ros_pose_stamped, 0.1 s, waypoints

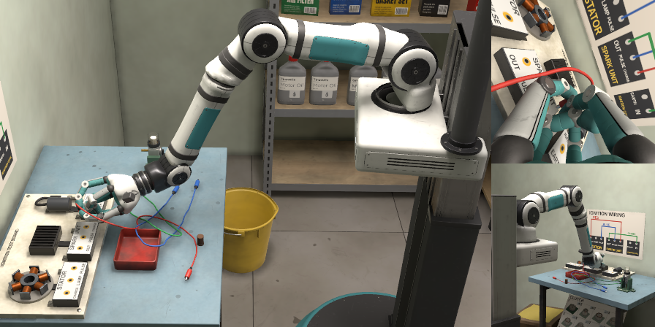R 810 269 92, 82 52 -24, 55 -82 12, 9, tips 0 -4 134, -16 5 115, 6 14 134, -8 16 135, 20 8 90. Base. Camera 260 1516 1145, 10 -82 -57, -99 -13 1
pose: {position: {x: 0.8102, y: 0.2692, z: 0.0917}, orientation: {x: -0.742, y: -0.266, z: -0.601, w: 0.132}}
gripper: {position: 0.0091}
thumb: {thumb_x: 0.0000, thumb_y: -0.0043, thumb_z: 0.1343}
index: {index_x: -0.0156, index_y: 0.0047, index_z: 0.1146}
middle: {middle_x: 0.0060, middle_y: 0.0142, middle_z: 0.1340}
ring: {ring_x: -0.0081, ring_y: 0.0160, ring_z: 0.1351}
little: {little_x: 0.0202, little_y: 0.0079, little_z: 0.0899}
base: {forward: 0.0000, left: 0.0000, turn_left: 0.000}

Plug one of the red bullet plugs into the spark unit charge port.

pose: {position: {x: 0.8103, y: 0.2691, z: 0.0782}, orientation: {x: -0.741, y: -0.267, z: -0.602, w: 0.130}}
gripper: {position: 0.0000}
thumb: {thumb_x: 0.0000, thumb_y: 0.0114, thumb_z: 0.1200}
index: {index_x: -0.0216, index_y: 0.0065, index_z: 0.1049}
middle: {middle_x: 0.0022, middle_y: 0.0021, middle_z: 0.1253}
ring: {ring_x: -0.0028, ring_y: 0.0020, ring_z: 0.1250}
little: {little_x: 0.0204, little_y: 0.0060, little_z: 0.0932}
